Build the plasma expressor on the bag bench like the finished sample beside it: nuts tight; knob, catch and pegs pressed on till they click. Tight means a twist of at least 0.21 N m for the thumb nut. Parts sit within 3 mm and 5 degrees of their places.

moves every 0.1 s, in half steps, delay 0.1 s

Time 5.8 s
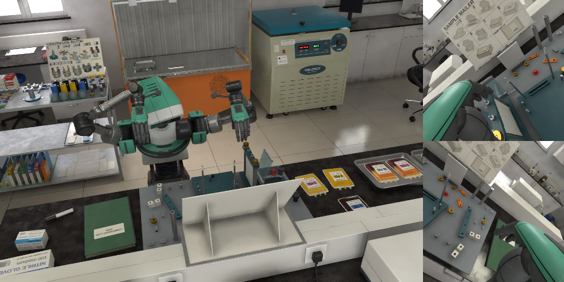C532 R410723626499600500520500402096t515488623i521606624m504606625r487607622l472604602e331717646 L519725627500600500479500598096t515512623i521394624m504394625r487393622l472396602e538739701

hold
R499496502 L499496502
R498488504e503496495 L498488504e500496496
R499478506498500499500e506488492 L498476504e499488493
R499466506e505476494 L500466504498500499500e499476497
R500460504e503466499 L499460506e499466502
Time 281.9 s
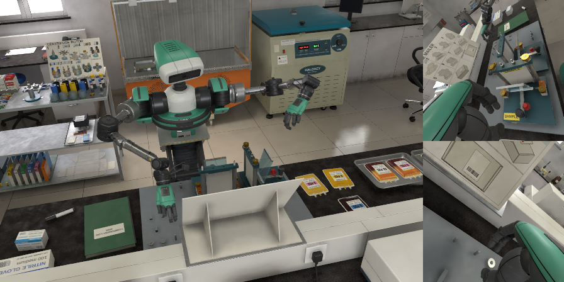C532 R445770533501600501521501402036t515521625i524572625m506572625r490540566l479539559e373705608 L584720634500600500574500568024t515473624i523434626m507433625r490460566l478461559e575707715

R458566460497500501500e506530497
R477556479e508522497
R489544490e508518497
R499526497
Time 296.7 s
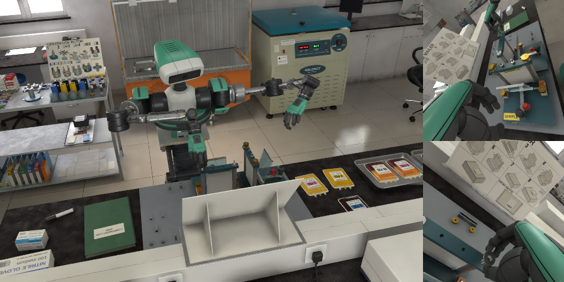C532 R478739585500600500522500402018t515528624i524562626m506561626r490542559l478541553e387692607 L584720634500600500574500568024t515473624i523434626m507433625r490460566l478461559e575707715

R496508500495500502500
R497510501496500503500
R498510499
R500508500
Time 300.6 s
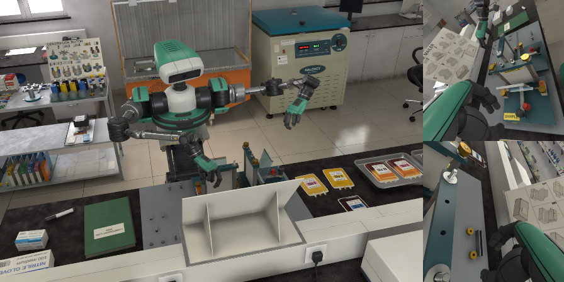C532 R487752563494598481595500469041t515519625i523575625m507575626r490540566l478539559e387704605 L584720634500600500574500568024t515473624i523434626m507433625r490460566l478461559e575707715

R522582453487426500500
R523588451485428499500
R520592456488434498500
R516588465488446496500
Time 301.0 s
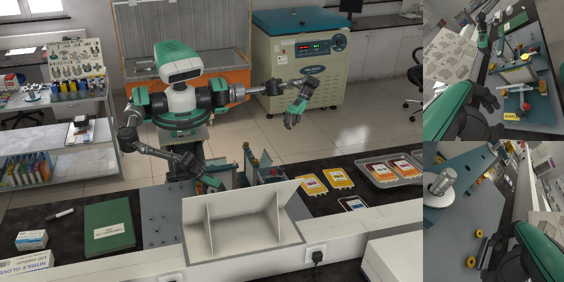C532 R492768553505596472598500519041t515519625i523575625m507575626r490540566l478539559e397719605 L584720634500600500574500568024t515473624i523434626m507433625r490460566l478461559e575707715

R509574478493464496500
R504558488495480497500
R500536496
R498516499497498501500
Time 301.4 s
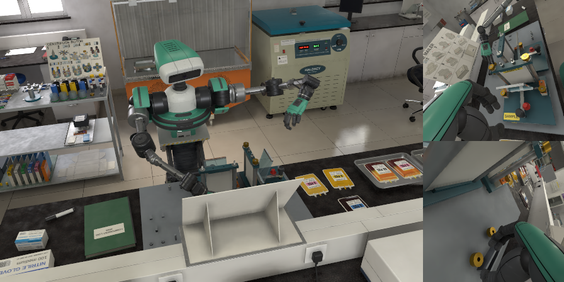C532 R495783548515594470589500545041t515519625i523575625m507575626r490540566l478539559e412727608 L584720633500600500574500568024t515473624i523434626m507433625r490460566l478461559e575707715

hold
hold
hold
R498512499
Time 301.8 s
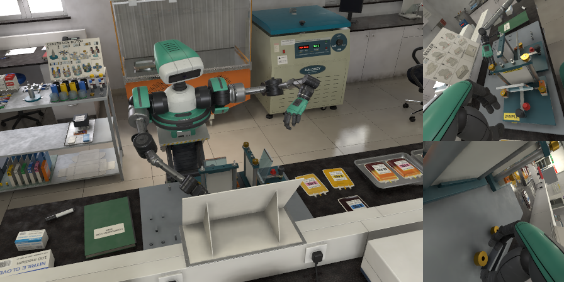C532 R495785547515594469589500546041t515519625i523575625m507575626r490540566l478539559e412728609 L584720634500600500574500568024t515473624i523434626m507433625r490460566l478461559e575707715

R499526497498500499500
R500532500
R500526500t500504500i500498500m500497500
R500514500t500506500i500496500m500494500
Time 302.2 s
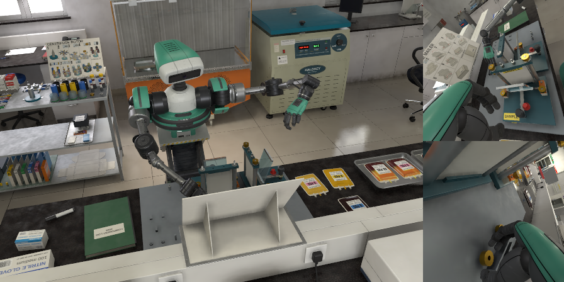C532 R495790547516594469589500546041t515519625i523575625m507575626r490540566l478539559e414730610 L584720634500600500574500568024t515473624i523434626m507433625r490460566l478461559e575707715

R500506500t500506500i500496500
Rt500506500i500496500m500494500
Rt500505500i500496500m500494500
Rt500505500i500496500m500494500
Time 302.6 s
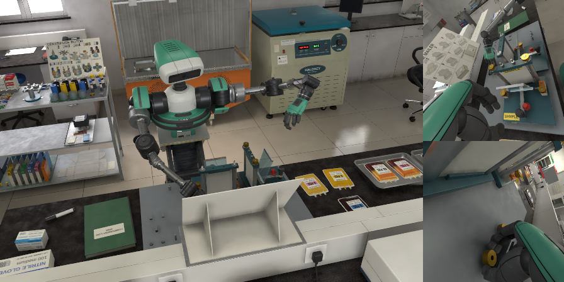C532 R495791547516594469589500546028t515526625i523570625m507568626r490540566l478539559e414731610 L584720634500600500574500568024t515473624i523434626m507433625r490460566l478461559e575707715

Rt500505499i500496500m500494499
Rt500500499i500496500m500499499
Ri500495500
Rt500505499i500499500m500497499
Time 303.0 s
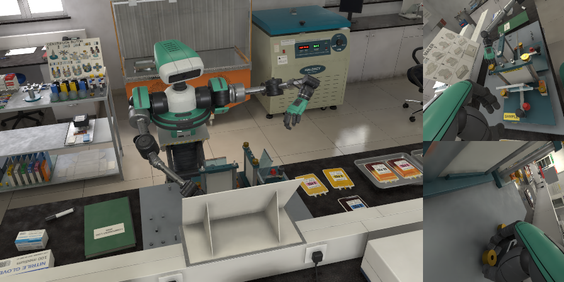C532 R495791547516594469589500546023t515527625i524566625m507565626r490540566l478539559e414731610 L584720634500600500574500568024t515473624i523434626m507433625r490460566l478461559e575707715

Rt501511498i500499499m499495499r500501498l501500499
Rt501514497i500498499m499494499r500500497l501500497
R500498500t501510498m500495499
R499484502m500495498r500500497
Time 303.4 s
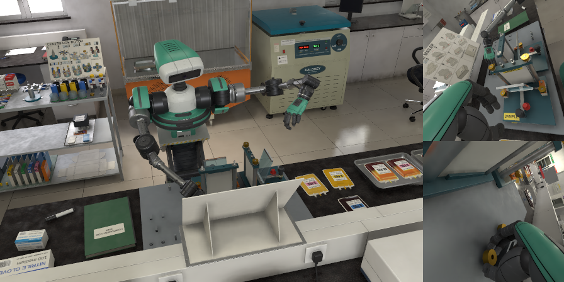C532 R495791547516594469589500546021t515530624i524566625m506565626r490540564l479539558e414731610 L584720634500600500574500568024t515473624i523434626m507433625r490460566l478461559e575707715

R497466505t500508498i499496499m500494498r500500497l500500498e475484487
R494444512r500500497l500500498e456476481
R489428521e441470479
R483410536t500509498r500500497l501501498
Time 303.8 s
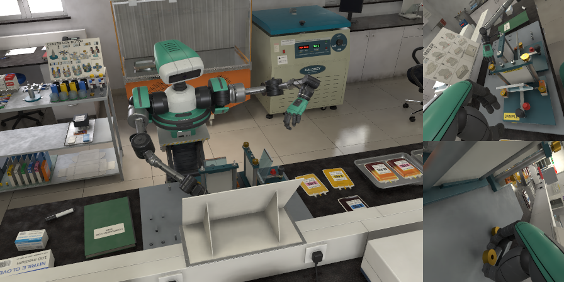C532 R494784549516594469589500546021t516529624i524566625m506565626r490540561l479540555e410728608 L584720633500600500574500568024t515473624i523434626m507433625r490460566l478461559e575707715

R477398549t500510498l501501498
R473392560i499495499r500501497l500501498
R470392566t500512497m500493498l500501498
R470392570m500493497e433448499
